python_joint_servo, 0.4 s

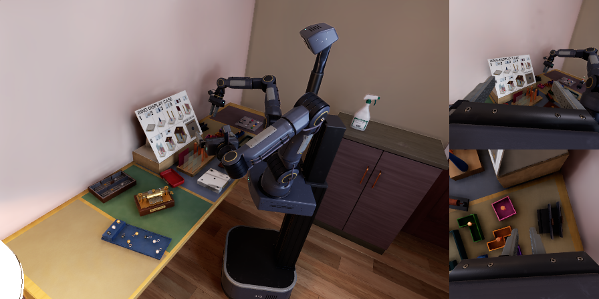R joints 82 48 69 75 -44 73 -71, 441 -528 998, 20 27 -94, 79 -61 -1, 22. L joints 26 -2 -15 107 64 97 61, 369 266 1294, 41 -91 -7, -91 -41 0, 110. Torso joints 586. Base. Camera 308 1118 1779, 1 -84 -54, -99 -8 10
right.servo_j([1.424, 0.836, 1.199, 1.307, -0.769, 1.268, -1.244])
right.gripper.move(0.022)
left.servo_j([0.459, -0.032, -0.260, 1.871, 1.116, 1.701, 1.065])
left.gripper.move(0.110)
torso.move(0.586)
base.move(0.000, 0.000, 0.000)

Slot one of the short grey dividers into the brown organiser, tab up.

right.servo_j([1.173, 1.034, 1.089, 0.878, -0.836, 1.373, -1.389])
left.servo_j([0.459, -0.033, -0.260, 1.871, 1.116, 1.702, 1.066])
